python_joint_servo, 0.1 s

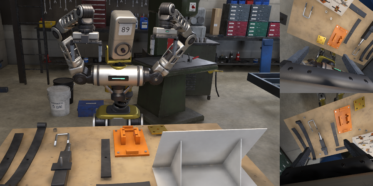R joints 161 17 -132 69 -27 109 -144, 376 -146 461, 0 0 -100, 0 100 0, 110. L joints -6 143 53 86 -31 114 -122, 286 223 480, 5 -4 -100, 28 -96 5, 110. Torso joints 389. Base. Camera 1590 1 720, -94 8 -33, 7 100 3
right.servo_j([2.815, 0.303, -2.299, 1.207, -0.467, 1.895, -2.507])
right.gripper.move(0.110)
left.servo_j([-0.097, 2.497, 0.919, 1.499, -0.533, 1.998, -2.127])
left.gripper.move(0.110)
torso.move(0.389)
base.move(0.000, 0.000, 0.000)

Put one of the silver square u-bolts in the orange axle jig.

left.servo_j([-0.012, 2.450, 0.811, 1.493, -0.550, 1.995, -2.010])
